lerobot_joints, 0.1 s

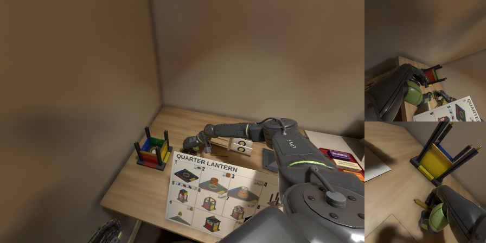R joints 61 52 -96 71 123 -31 -65, 502 -290 -4, 0 1 -100, 56 83 1, 8, tips 17 30 106, 18 64 108, 6 43 74, -10 40 66, -22 39 60. L joints -49 11 -4 125 118 -21 -12, 272 99 151, 42 -90 8, -88 -39 26, 26, tips 15 -27 124, 21 -67 125, 4 -67 126, -12 -68 122, -27 -70 109. Torso joints 462. Base. Camera 95 -39 678, 67 -34 -66, -45 -89 0
{"right_j1.pos": 60.7, "right_j2.pos": 52.2, "right_j3.pos": -96.4, "right_j4.pos": 70.6, "right_j5.pos": 123.2, "right_j6.pos": -30.6, "right_j7.pos": -65.3, "right_grip.pos": 8, "right_thumb_x.pos": 17.3, "right_thumb_y.pos": 30.5, "right_thumb_z.pos": 106.5, "right_index_x.pos": 17.7, "right_index_y.pos": 63.5, "right_index_z.pos": 107.7, "right_middle_x.pos": 6.5, "right_middle_y.pos": 43.3, "right_middle_z.pos": 74.1, "right_ring_x.pos": -10.0, "right_ring_y.pos": 39.9, "right_ring_z.pos": 66.3, "right_little_x.pos": -21.6, "right_little_y.pos": 39.0, "right_little_z.pos": 59.8, "left_j1.pos": -48.6, "left_j2.pos": 11.2, "left_j3.pos": -4.1, "left_j4.pos": 125.3, "left_j5.pos": 117.9, "left_j6.pos": -21.0, "left_j7.pos": -11.7, "left_grip.pos": 27, "left_thumb_x.pos": 15.0, "left_thumb_y.pos": -26.6, "left_thumb_z.pos": 124.4, "left_index_x.pos": 20.9, "left_index_y.pos": -67.3, "left_index_z.pos": 125.0, "left_middle_x.pos": 4.1, "left_middle_y.pos": -67.0, "left_middle_z.pos": 125.7, "left_ring_x.pos": -12.4, "left_ring_y.pos": -68.1, "left_ring_z.pos": 121.7, "left_little_x.pos": -27.4, "left_little_y.pos": -69.8, "left_little_z.pos": 109.0, "t1.pos": 461.9, "forward.pos": 0.0, "left.pos": 0.0, "turn_left.pos": 0.0}

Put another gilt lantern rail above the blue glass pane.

{"right_j1.pos": 60.6, "right_j2.pos": 52.1, "right_j3.pos": -96.5, "right_j4.pos": 70.5, "right_j5.pos": 123.1, "right_j6.pos": -30.5, "right_j7.pos": -65.3, "right_grip.pos": 7, "right_thumb_x.pos": 17.3, "right_thumb_y.pos": 32.9, "right_thumb_z.pos": 106.4, "right_index_x.pos": 17.6, "right_index_y.pos": 61.1, "right_index_z.pos": 107.7, "right_middle_x.pos": 6.3, "right_middle_y.pos": 43.3, "right_middle_z.pos": 74.5, "right_ring_x.pos": -9.9, "right_ring_y.pos": 40.4, "right_ring_z.pos": 66.2, "right_little_x.pos": -20.7, "right_little_y.pos": 39.4, "right_little_z.pos": 59.2, "left_j1.pos": -48.6, "left_j2.pos": 11.3, "left_j3.pos": -4.1, "left_j4.pos": 125.3, "left_j5.pos": 117.9, "left_j6.pos": -21.0, "left_j7.pos": -11.7, "left_grip.pos": 27, "left_thumb_x.pos": 15.2, "left_thumb_y.pos": -26.5, "left_thumb_z.pos": 124.4, "left_index_x.pos": 20.9, "left_index_y.pos": -67.2, "left_index_z.pos": 125.5, "left_middle_x.pos": 4.1, "left_middle_y.pos": -67.0, "left_middle_z.pos": 125.7, "left_ring_x.pos": -12.5, "left_ring_y.pos": -67.4, "left_ring_z.pos": 121.7, "left_little_x.pos": -27.4, "left_little_y.pos": -69.7, "left_little_z.pos": 108.9, "t1.pos": 461.9, "forward.pos": 0.1, "left.pos": 0.0, "turn_left.pos": 0.0}
